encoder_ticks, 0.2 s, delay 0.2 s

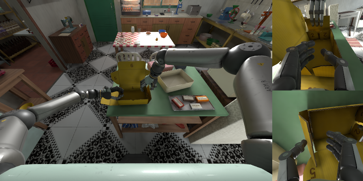R joints 102 23 -115 84 -56 12 62, 629 -84 120, 13 20 -97, -4 98 20, 55, tips 0 -40 145, 23 33 147, 0 33 147, -23 33 147. L joints 53 49 -81 76 -14 47 125, 604 119 85, 19 -96 -19, -96 -14 -23, 16, tips 0 18 145, 23 -16 146, 0 -16 147, -23 -16 147. Torso joints 716. Base. Head 0 49. Camera 133 3 660, 66 0 -75, 0 -100 0
3206,2313,735,3005,1411,2179,2752,55,0,-40,145,23,33,147,0,33,147,-23,33,147,2650,2604,1125,2913,1886,2584,3465,16,0,18,145,23,-16,146,0,-16,147,-23,-16,147,716,0,0,2048,2047,2602

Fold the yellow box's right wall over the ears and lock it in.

3185,2538,750,3023,1517,2287,2610,56,0,-41,145,23,32,147,0,33,147,-23,34,147,2645,2597,1124,2900,1890,2593,3461,16,0,18,145,23,-16,146,0,-16,147,-23,-16,147,716,0,0,2048,2048,2602
